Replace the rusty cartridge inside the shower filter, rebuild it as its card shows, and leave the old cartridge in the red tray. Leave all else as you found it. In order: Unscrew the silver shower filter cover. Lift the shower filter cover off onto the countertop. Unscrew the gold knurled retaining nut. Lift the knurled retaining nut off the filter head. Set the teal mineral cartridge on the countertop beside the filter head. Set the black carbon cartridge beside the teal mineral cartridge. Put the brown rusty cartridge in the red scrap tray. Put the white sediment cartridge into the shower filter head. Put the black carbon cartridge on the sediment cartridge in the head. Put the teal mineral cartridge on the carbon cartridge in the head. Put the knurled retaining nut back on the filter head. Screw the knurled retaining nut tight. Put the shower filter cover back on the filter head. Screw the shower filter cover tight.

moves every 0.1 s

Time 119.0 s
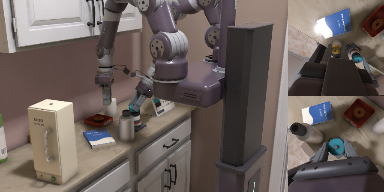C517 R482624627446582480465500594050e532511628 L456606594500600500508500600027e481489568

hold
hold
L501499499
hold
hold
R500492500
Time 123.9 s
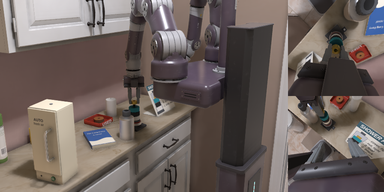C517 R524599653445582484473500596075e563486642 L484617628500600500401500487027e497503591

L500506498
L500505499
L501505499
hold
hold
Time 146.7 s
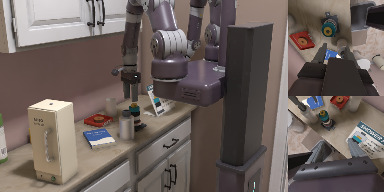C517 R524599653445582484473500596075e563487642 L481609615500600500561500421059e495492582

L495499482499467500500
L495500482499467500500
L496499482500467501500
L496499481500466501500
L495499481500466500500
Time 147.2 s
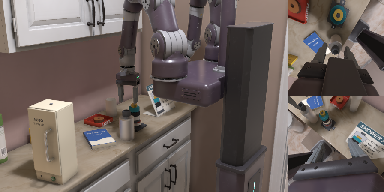C517 R524599653445582484473500596075e563487642 L478609605500600500596500473059e493489578

L496500482500467500503
L496500484499469500500
L497501486499471500500
L498502490500478500500
L499502494500486500500
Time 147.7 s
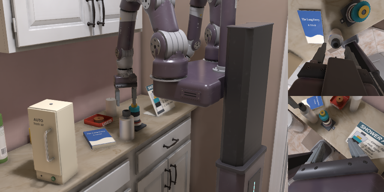C517 R524599653445582484473500596075e563487642 L476610598500600500596500528062e490488575

hold
hold
L501499499500500500500
hold
L500500499
L500505499
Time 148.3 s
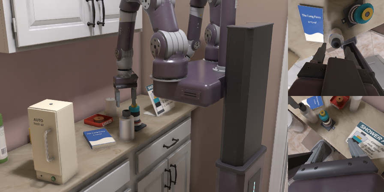C517 R524599653445582484473500596075e563487642 L476610597500600500594500533062e490489575

L501511499
L501516498
L500518499
L500516499
L501511498501500501500
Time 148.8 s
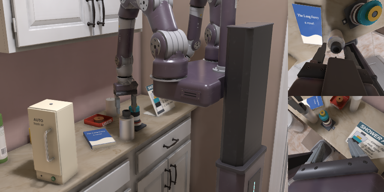C517 R524599653445582484473500596075e563487642 L476618598501600500594500533062e488496578

L501505498
hold
hold
L500499499500500500467
R500499499
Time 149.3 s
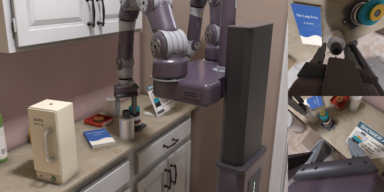C517 R524599653445582484473500596075e563487642 L476620597500600500594500533053e488497579

hold
hold
hold
L501500499500500500492
hold
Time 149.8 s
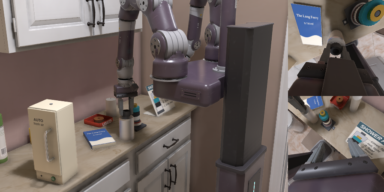C517 R524599653445582484473500596075e563486642 L476620597499600500594500533035e488497579

hold
hold
L500495499500495499500
L500489499500488500500
L500480499500479500500
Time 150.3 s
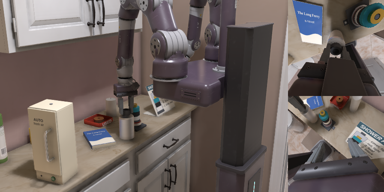C517 R524599653445582484473500596075e563487642 L476618597500600500591500542035e488495578

L501473499501472500500
L501470500500467500500
L501470501500466500500
L500471502500466500500
L501472503500465500500
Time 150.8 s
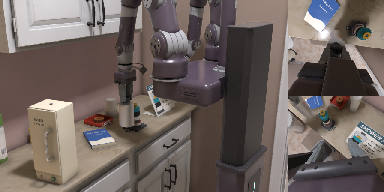C517 R524599653445582484473500596075e563487642 L476603598500600500551500586035e493483571

L501474505500465500500
L502475506500465500500
L503477508500466501500
L503479509500466501500
L504481512501465500500
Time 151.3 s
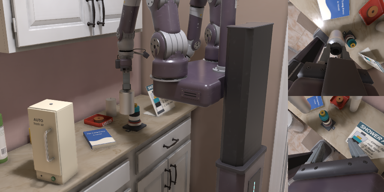C517 R524599653445582484473500596075e563487642 L477590602499600500487500599035e498476567

L504484514501465500500
L505487518500465500500
L507491521500465500500
L507495525501465500500
L508498527501466500500
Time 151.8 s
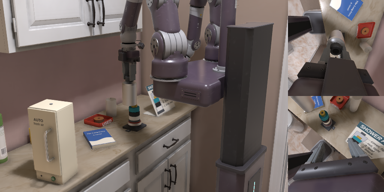C517 R524599653445582484473500596075e563486642 L480584614500600500428500570035e500476571

L508499528500466500500
L508501527500465501500
L507505522501465501500
L506511516501466500500
L503516508501470500500
